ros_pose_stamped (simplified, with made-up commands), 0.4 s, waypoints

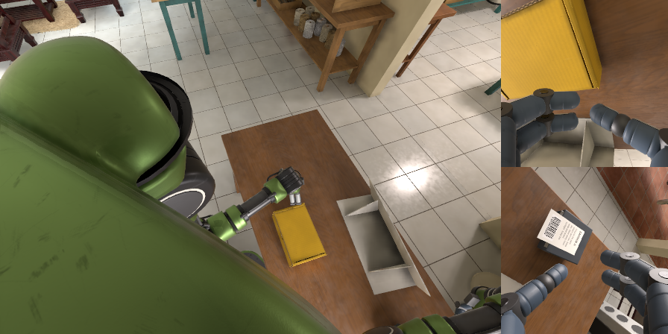R 416 -479 1051, -55 -28 -79, -75 -25 61, 34, tips 0 -26 146, 12 25 147, -12 25 147. L 452 128 952, 6 -34 -94, 79 59 -16, 9, tips 0 14 130, 12 -13 130, -12 -13 130. Base. Camera 80 45 1810, 35 34 -88, 70 -72 0
right_pose: {position: {x: 0.4164, y: -0.4789, z: 1.0507}, orientation: {x: 0.777, y: -0.538, z: -0.154, w: 0.289}}
right_gripper: {position: 0.0342}
right_thumb: {thumb_x: 0.0000, thumb_y: -0.0264, thumb_z: 0.1456}
right_index: {index_x: 0.0115, index_y: 0.0248, index_z: 0.1468}
right_middle: {middle_x: -0.0115, middle_y: 0.0250, middle_z: 0.1469}
left_pose: {position: {x: 0.4521, y: 0.1280, z: 0.9516}, orientation: {x: 0.428, y: 0.887, z: -0.141, w: 0.102}}
left_gripper: {position: 0.0093}
left_thumb: {thumb_x: 0.0000, thumb_y: 0.0137, thumb_z: 0.1296}
left_index: {index_x: 0.0115, index_y: -0.0129, index_z: 0.1302}
left_middle: {middle_x: -0.0115, middle_y: -0.0126, middle_z: 0.1303}
base: {forward: 0.0000, left: 0.0000, turn_left: 0.000}

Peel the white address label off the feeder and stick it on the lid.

right_pose: {position: {x: 0.4061, y: -0.5341, z: 0.9427}, orientation: {x: 0.589, y: -0.753, z: -0.230, w: 0.185}}
right_gripper: {position: 0.0343}
right_thumb: {thumb_x: 0.0000, thumb_y: -0.0263, thumb_z: 0.1457}
right_index: {index_x: 0.0115, index_y: 0.0249, index_z: 0.1467}
right_middle: {middle_x: -0.0115, middle_y: 0.0247, middle_z: 0.1468}
left_pose: {position: {x: 0.4521, y: 0.1278, z: 0.9516}, orientation: {x: 0.428, y: 0.887, z: -0.141, w: 0.102}}
left_gripper: {position: 0.0098}
left_thumb: {thumb_x: 0.0000, thumb_y: 0.0139, thumb_z: 0.1297}
left_index: {index_x: 0.0115, index_y: -0.0132, index_z: 0.1304}
left_middle: {middle_x: -0.0115, middle_y: -0.0129, middle_z: 0.1304}
